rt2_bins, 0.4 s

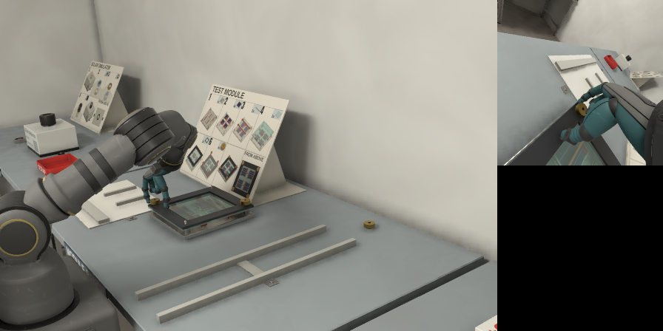R 435 307 51, 0 0 -100, -26 96 0, 37, tips 13 5 104, 15 74 106, 6 36 62. Base. Camera -78 -994 565, 50 81 -30, 84 -54 -8

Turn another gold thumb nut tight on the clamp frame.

0 142 121 127 128 128 128 134 128 128 128 126 129 128 128 128 128 128 128 128
